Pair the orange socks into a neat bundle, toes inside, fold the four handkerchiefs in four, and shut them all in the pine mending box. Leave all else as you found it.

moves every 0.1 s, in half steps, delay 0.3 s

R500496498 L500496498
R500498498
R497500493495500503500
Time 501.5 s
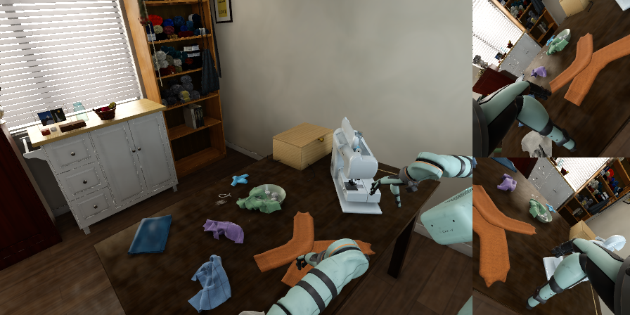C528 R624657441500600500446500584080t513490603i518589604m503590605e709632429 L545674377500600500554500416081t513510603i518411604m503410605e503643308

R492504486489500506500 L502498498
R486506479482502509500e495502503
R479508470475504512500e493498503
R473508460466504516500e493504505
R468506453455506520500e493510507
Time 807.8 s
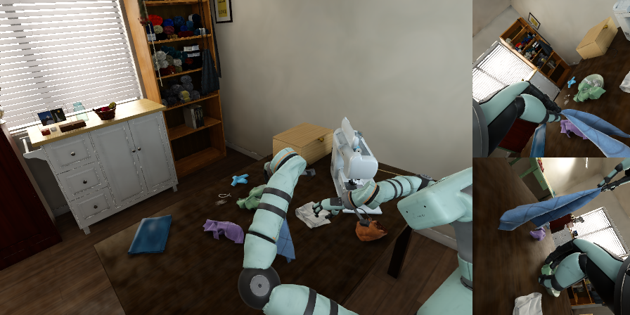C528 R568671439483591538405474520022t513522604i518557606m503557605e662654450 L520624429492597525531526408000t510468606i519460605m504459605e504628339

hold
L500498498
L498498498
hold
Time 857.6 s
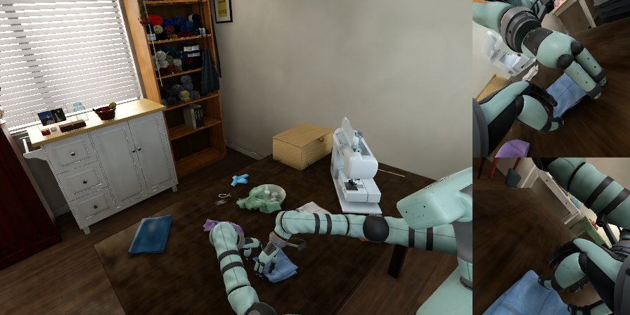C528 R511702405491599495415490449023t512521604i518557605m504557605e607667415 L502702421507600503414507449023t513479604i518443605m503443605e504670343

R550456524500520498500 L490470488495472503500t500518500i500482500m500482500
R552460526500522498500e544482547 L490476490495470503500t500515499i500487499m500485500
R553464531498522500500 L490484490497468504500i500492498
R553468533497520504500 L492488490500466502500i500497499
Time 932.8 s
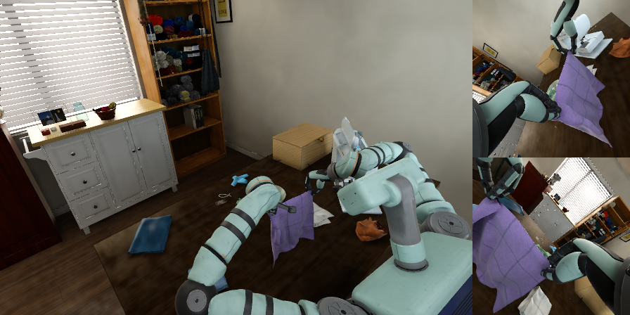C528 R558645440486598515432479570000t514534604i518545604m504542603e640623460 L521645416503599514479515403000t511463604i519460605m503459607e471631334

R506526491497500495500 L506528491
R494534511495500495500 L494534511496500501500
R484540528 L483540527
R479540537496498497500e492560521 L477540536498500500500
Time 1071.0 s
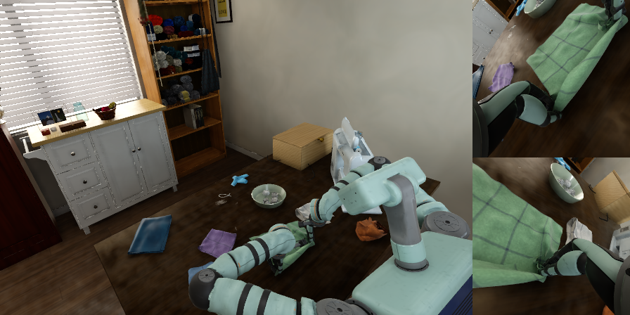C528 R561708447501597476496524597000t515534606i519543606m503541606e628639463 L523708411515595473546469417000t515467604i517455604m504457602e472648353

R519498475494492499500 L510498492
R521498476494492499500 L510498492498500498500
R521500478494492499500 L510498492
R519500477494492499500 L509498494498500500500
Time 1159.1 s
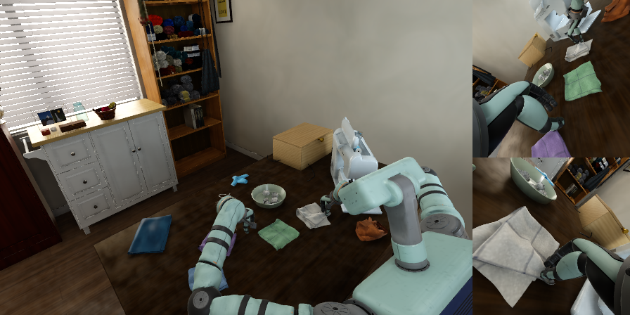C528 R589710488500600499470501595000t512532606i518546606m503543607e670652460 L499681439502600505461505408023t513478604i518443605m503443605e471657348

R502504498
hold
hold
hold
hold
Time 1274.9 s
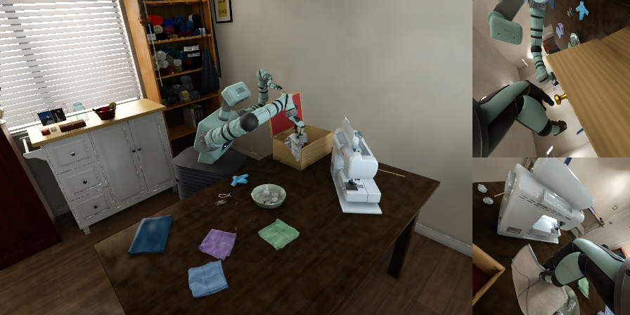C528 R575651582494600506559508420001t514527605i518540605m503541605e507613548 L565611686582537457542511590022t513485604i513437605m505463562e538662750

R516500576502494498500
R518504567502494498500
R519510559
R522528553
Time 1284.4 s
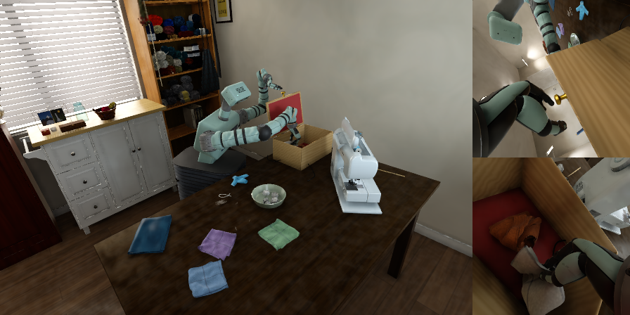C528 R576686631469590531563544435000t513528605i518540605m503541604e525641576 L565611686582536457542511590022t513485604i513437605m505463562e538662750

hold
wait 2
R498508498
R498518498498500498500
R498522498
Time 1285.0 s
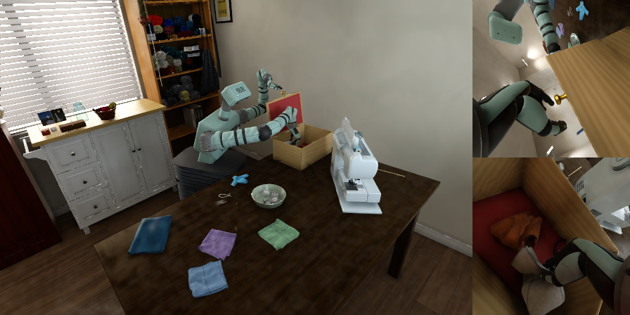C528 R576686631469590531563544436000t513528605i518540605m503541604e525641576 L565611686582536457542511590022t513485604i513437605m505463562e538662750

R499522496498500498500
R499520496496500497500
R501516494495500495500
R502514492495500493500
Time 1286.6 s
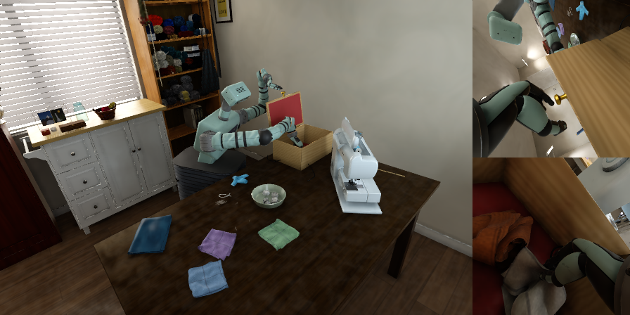C528 R582701623486598515566521428000t513528605i518540605m503541605e525647575 L565611686582536457542511590022t513485604i513437605m505463562e538662750

R507504485491502492500
R507504487493502493500
R507504487493502493500
R507502487493502493500
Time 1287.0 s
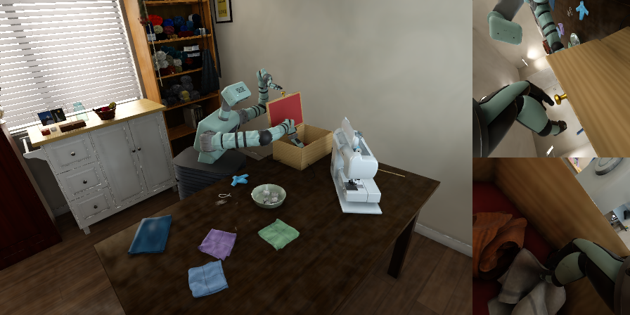C528 R585703619492599508566512426000t513528605i518540605m503541605e525647575 L565611686582536457542511590022t513485604i513437605m505463562e538662750

R505502487493500495500
R504502489495500495500
R504500489495502495500
R502498492
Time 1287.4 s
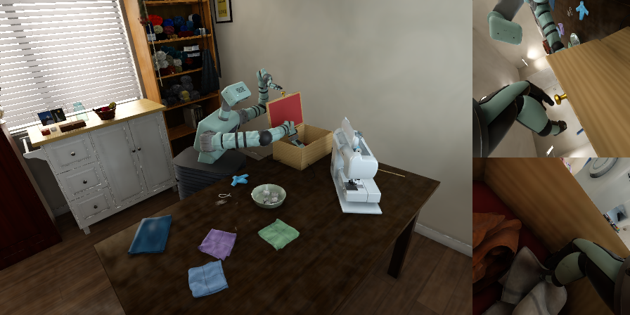C528 R587704617497600503565504424000t513528605i518540605m503541605e525648575 L565611686582536457542511590022t513485604i513437605m505463562e538662750

hold
hold
R495480507504500503500t502522491i498487493m501494497
R491464513506500503500t503530486i497481490m501492495
R489456512507500505500t503531485m501491495
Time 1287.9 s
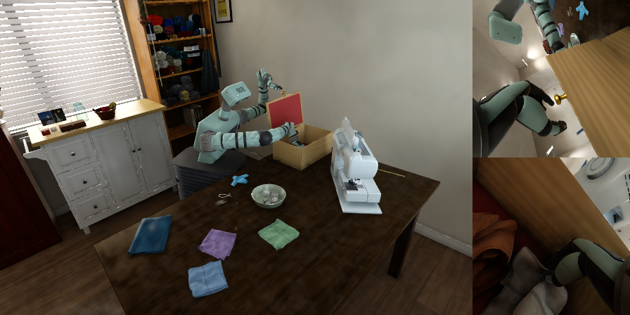C528 R588705615499600500565500424000t513528605i518540605m503541605e525648575 L565611686582536457542511590022t513485604i513437605m505463562e538662750

R489452512507500505500i497480489
R492450511505500505500
R493450507505500505500t503531485
R493446505t504532485i497480489
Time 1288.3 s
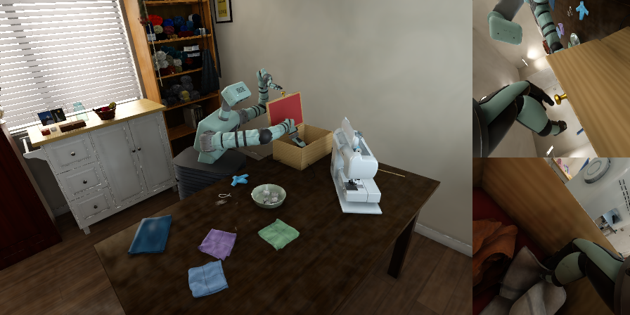C528 R587699617497600504565505424000t513528605i518540605m504541605e525645576 L565611686582536457542511590022t513485604i513437605m505463562e538662750

R493444505504500503500
R493442505504500503500
R493440505504500503500
R493438503504500503500
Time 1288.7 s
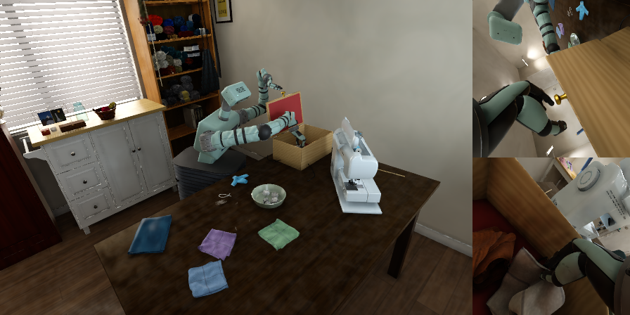C528 R586688619493600507565510424000t513529605i518540605m502540604e524639576 L565611686582536457542511590022t513485604i513437605m505463562e538662750

R494436499504500503500m502491495e496480509
R494434497
R495432495502500502500
R496428491
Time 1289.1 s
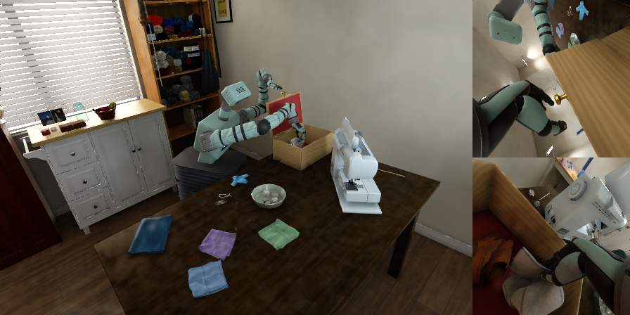C528 R585675621491599510564513425000t513529605i518541605m502540604e523632578 L565611686582536457542511590022t513485604i513437605m505463562e538662750

R494428489502500500500
R492430486502500500500
R493432482502500502500
R492436478500500500500
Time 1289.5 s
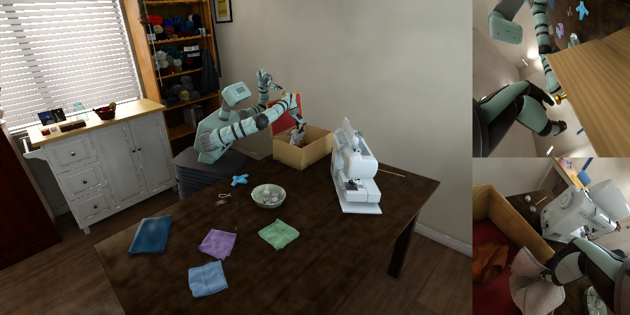C528 R585661620490599511564515425000t514529605i518541605m507541605e521625579 L565611686582536457542511590022t513485604i513437605m505463562e538662750

R487440471498500498500
R484442458496500497500
R480444447495500495500
R477456439495500495500
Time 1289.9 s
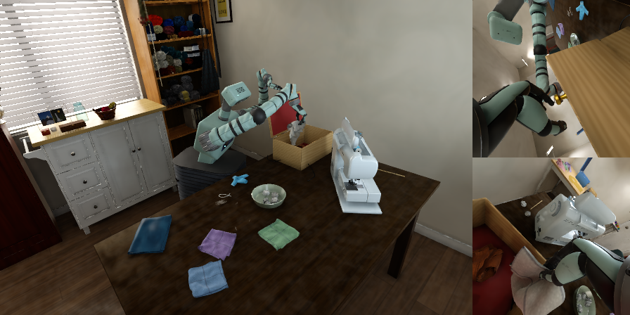C528 R584646616489599513564517425000t514529605i518541605m507541605e518617580 L565611686582536457542511590022t513485604i513437605m505463562e538662750

R478470435494500497500
R478484435494500497500e489500443
R479494439496500497500
R485498460
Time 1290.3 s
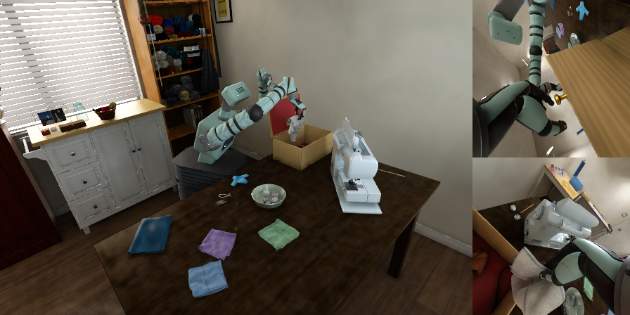C528 R580635605492599509565512425000t514529605i518541605m507541605e514611571 L565611686582536456543511590022t513485604i513437605m505463562e538662750

hold
hold
hold
hold
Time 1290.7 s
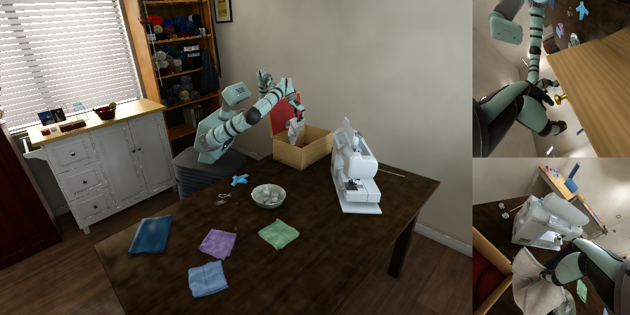C528 R577634593494600507565509425000t514529605i518541605m507541605e510610559 L565611686582536456543511590022t513485604i513437605m505463562e538662750

hold
R496498497
hold
hold
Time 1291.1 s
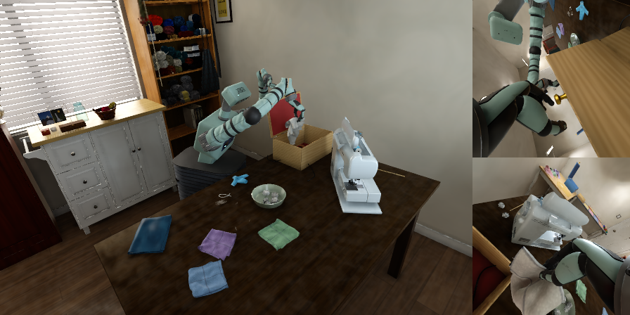C528 R577634593494600507565509424000t514529605i518541605m507541605e510610560 L565611686582536456542511590022t513485604i513437605m505463562e538662750

hold
R486498469498500498500
R477500439497500495500
R474502426496500497500
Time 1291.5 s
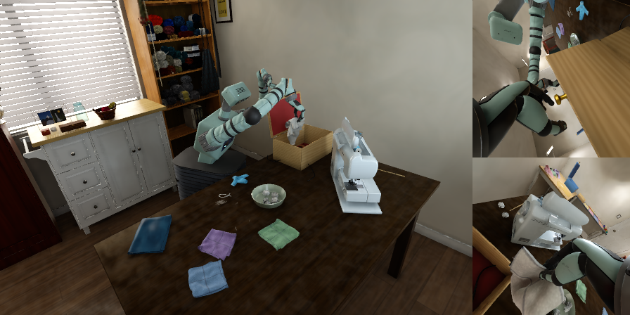C528 R577634593494600507565509424000t514529605i518541605m507541605e510610559 L565611686582536457542511590022t513485604i513437605m505463562e538662750

R474500426496500497500e479516441
R475502428494500497500e478520443
R477502428494500497500e476520446
R479502431496500497500e477522451
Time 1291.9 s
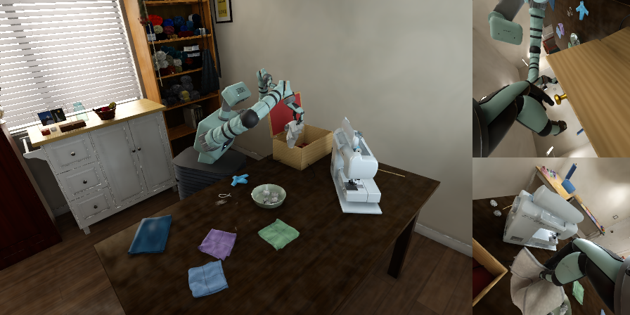C528 R573634582496600505565506424000t514529605i518541605m507541605e506611549 L565611686582536456543511590022t513485604i513437605m505463562e538662750

R481504431496502497500
R483504431
R484508434
R486510438
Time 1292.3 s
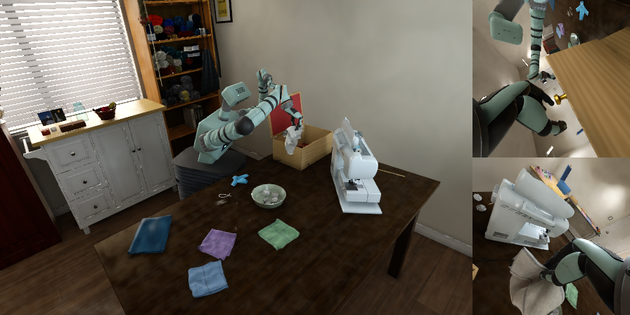C528 R568636566499600501565502424000t514529605i518541605m507541605e500615536 L565611686582536456543511590022t513485604i513437605m505463562e538662750

R487512438
R487514438e486536469
R489518441
R491520443
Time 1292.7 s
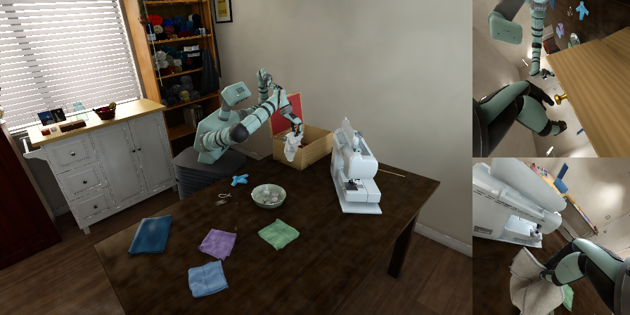C528 R565638552500600500565500424000t514529605i518541605m507541605e493619527 L565611686582536456543511590022t513485604i513437605m505463562e538662750

R490520445
R490522445
R492522447
R493524450
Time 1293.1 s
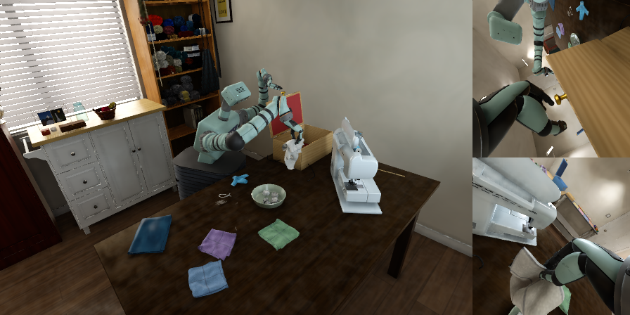C528 R563642539500600500565501424000t514529605i518541605m507541605e488626520 L565611686582536456543511590022t513485604i513437605m505463562e538662750

R493524452
R495524452
R495524454
R494524456
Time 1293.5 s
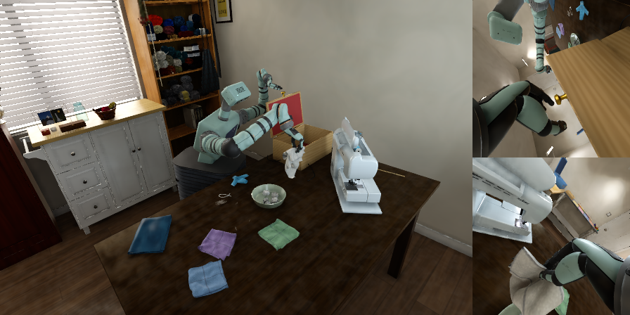C528 R562648527500600500565501424000t514529605i518541605m507541605e483632515 L565611686582536456543511590022t513485604i513437605m505463562e538662750

R496524458
R497522461
R498520467
R498510481
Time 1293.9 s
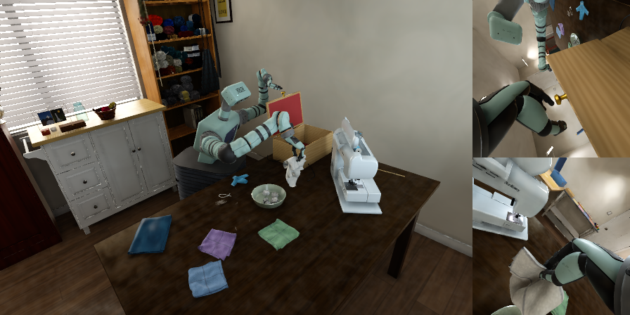C528 R561654517500600500565501424000t514529605i518541605m507541605e479637512 L565611686582536456543511590022t513485604i513437605m505463562e538662750

R497500493
hold
hold
hold
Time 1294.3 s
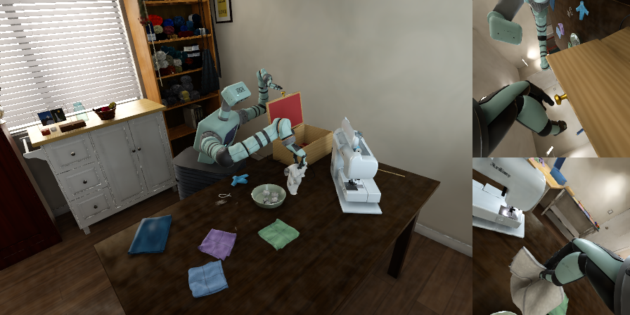C528 R561659510499600500565501424000t514529605i518541605m507541605e477640511 L565611686582537457543511590022t513485604i513437605m505463562e538662750

hold
R498496502
R499496504
hold
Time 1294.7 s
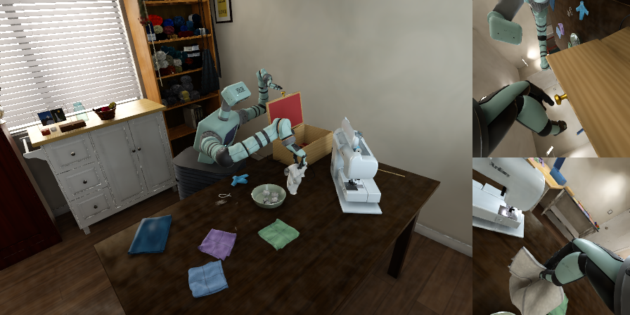C528 R561659509500600500565500424000t514529605i518541605m507541605e477640511 L565611686582536457542511590022t513485604i513437605m505463562e538662750

hold
hold
hold
hold
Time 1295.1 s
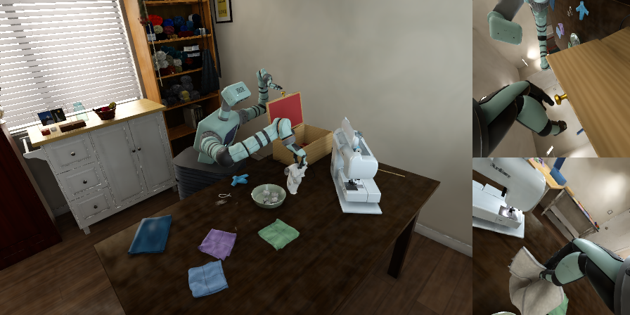C528 R561658510500600500565500424000t514529605i518541605m507541605e477640511 L565611686582536457542511590022t513485604i513437605m505463562e538662750

R507500497498498498500
R518504491496498497500
R524506490496500497500
R525506488495502495500
R525506487495500495500
R525506487495500495500
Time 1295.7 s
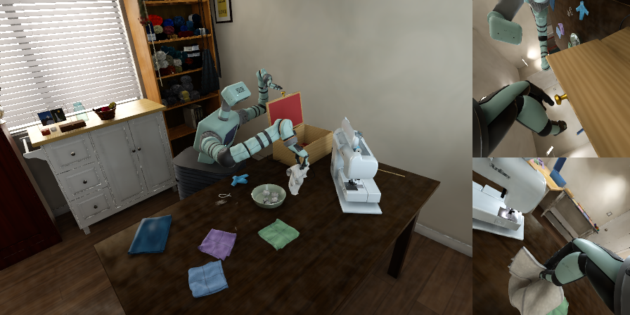C528 R564659509501600499565499424000t514529605i518541605m507541605e479641511 L564611686582536457542511590022t513485604i513437605m505463562e538662750

R527508487495500495500
R530510483495500495500
R530512481495500495500
R530512479493500495500
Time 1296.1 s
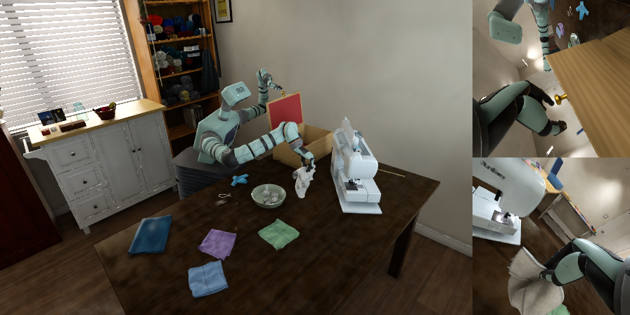C528 R571661505504600495565494424000t514529605i518541605m507541605e483643513 L564611686582536457542511590022t513485604i513437605m505463562e538662750

R531512475493500495500
R532514474495500495500
R530516473495500495500
R529518475495500495500
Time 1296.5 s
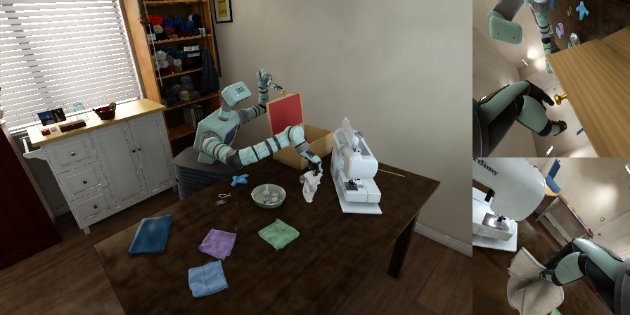C528 R578665501507599491565489424000t514529605i518541605m507541605e488645515 L565611686582537457542511590022t513485604i513437605m505463562e538662750

R526520483497500495500
R520524490497500495500
R509528494
R498530498
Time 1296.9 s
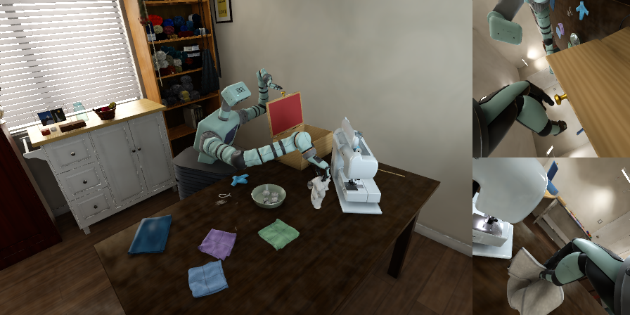C528 R586669495509599488564485425000t514529605i518541605m507541605e493648518 L565611686582537457542511590022t513485604i513437605m505463562e538662750

R480526500
R462520499
R456516498
R458516498
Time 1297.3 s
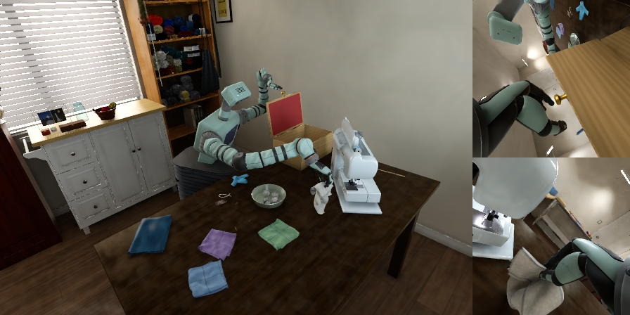C528 R587676494511599487564483425000t514529605i518541605m507541605e494651519 L565611686582537457542511590022t513485604i513437605m505463562e538662750

R464516499500500500500
R467516500
R470516498
R472516499
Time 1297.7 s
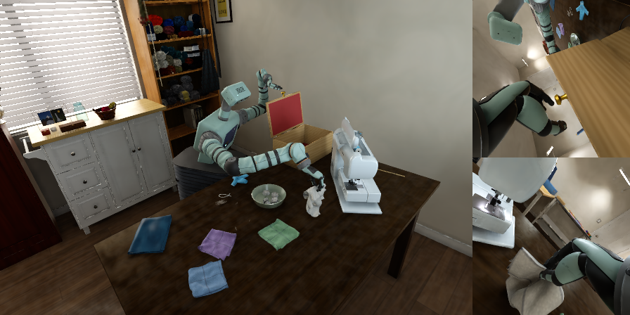C528 R579681493511598486564482425000t514529605i518541605m507541605e485654513 L564611686582536456543511590022t513485604i513437605m505463562e538662750

R474514499
R475512501
R484506501
hold
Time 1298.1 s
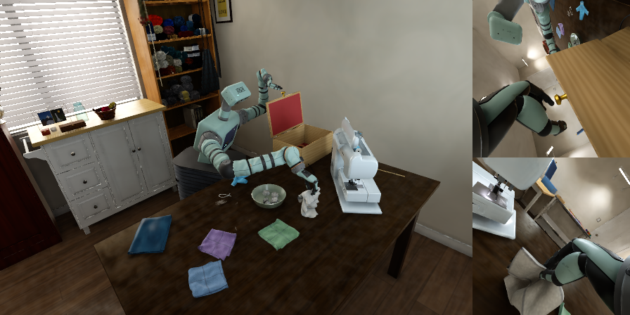C528 R573685493511598486564482425000t514529605i518541605m507541605e479655510 L565611686582536456543511590022t513485604i513437605m505463562e538662750

hold
hold
hold
hold
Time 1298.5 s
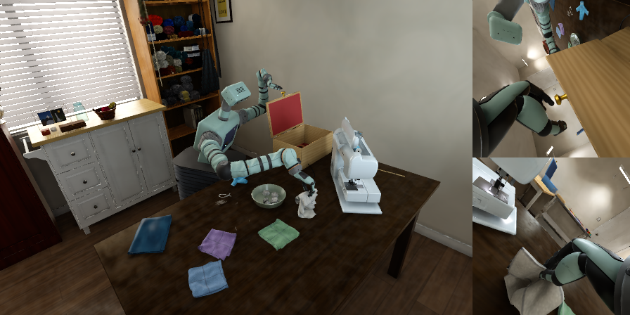C528 R570687493511598486564483425000t514529605i518541605m507541605e476656509 L564611686582536457542511590022t513485604i513437605m505463562e538662750

R496498501
R488504500
R480510498
R474514499
R472516499
R470520498
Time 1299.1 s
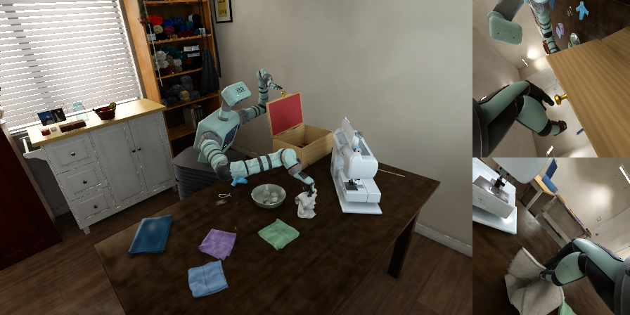C528 R569687493511598486564483425000t514529605i518541605m507541605e475656509 L565611686582536457543511590022t513485604i513437605m505463562e538662750

R470522498
R472522499
R472522499
R476520499
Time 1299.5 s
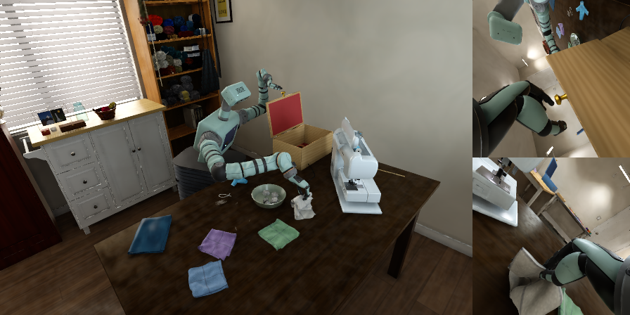C528 R564692493511598486564482425000t514529605i518541605m507541605e469656507 L564611686582536457543511590022t513485604i513437605m505463562e538662750

R480514498
R488508500
hold
hold
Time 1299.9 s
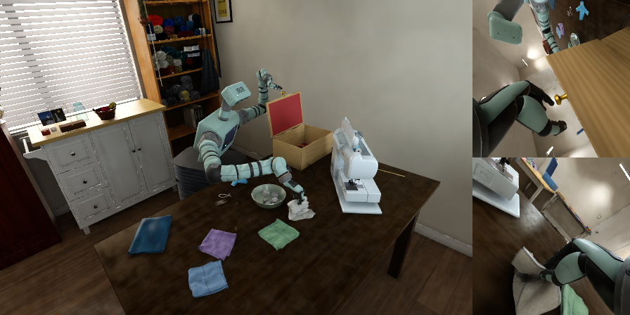C528 R558697493511598486564482425000t514529605i518541605m507541605e463657506 L564611686582536457543511590022t513485604i513437605m505463562e538662750

hold
R499496504500502500500
R499496506502506500500
R498496508502508500500
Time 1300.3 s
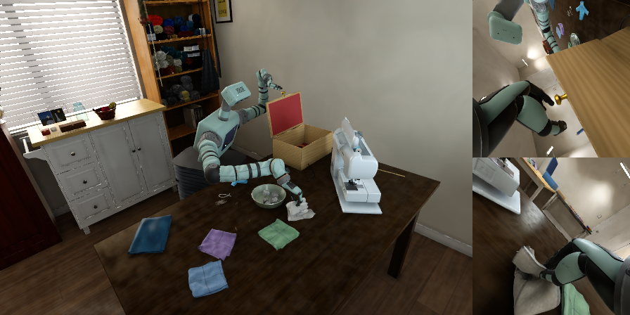C528 R557699493511598487564483425000t514529605i518541605m507541605e462657505 L565611686582536457542511590022t513485604i513437605m505463562e538662750

R500498512500510500500
R500498512500510500500
R500498512500510500500
R499498514500512500500
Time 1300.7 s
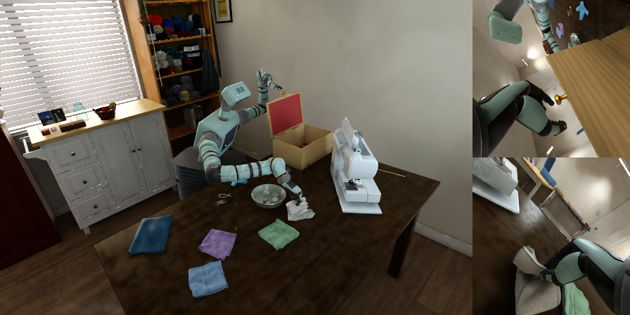C528 R557698494510599487560483422000t514529605i518541605m507541605e463657506 L564611686582536457542511590022t513485604i513437605m505463562e538662750

R499498514500512502500
R501498515502512502500
R501500515502512500500
R501500515500512500500
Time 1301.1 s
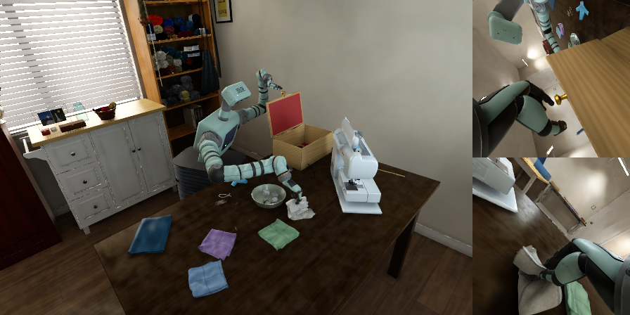C528 R557699497509599486553484417000t514529605i518541605m507541605e466658506 L564611686582536457542511590022t513485604i513437605m505463562e538662750

R501502515502512500500
R501502515502510500500
R502502513500510500500
R502502511500508500500
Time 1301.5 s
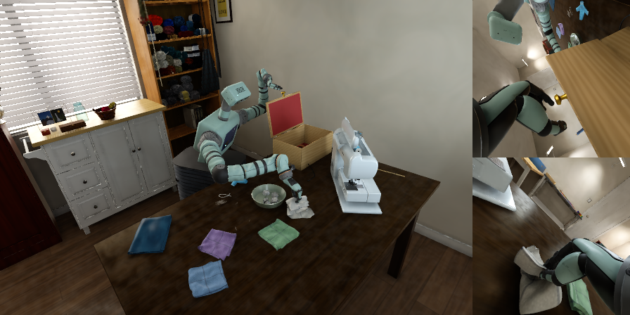C528 R558699500507599486546485412000t514529605i518541605m507541605e470659507 L565611686582536457542511590022t513485604i513437605m505463562e538662750

R500502508502508500500
R499500506
hold
hold
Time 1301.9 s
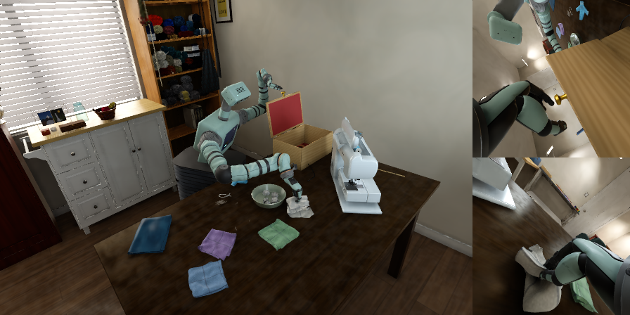C528 R559701502505599487539486409000t514529605i518541605m507541605e474661509 L565611686582537457542511590022t513485604i513437605m505463562e538662750

hold
R498496500500504500500
R500498498500506500500
R502498498500506500500
R503498496500508500500
R501498496500510500500
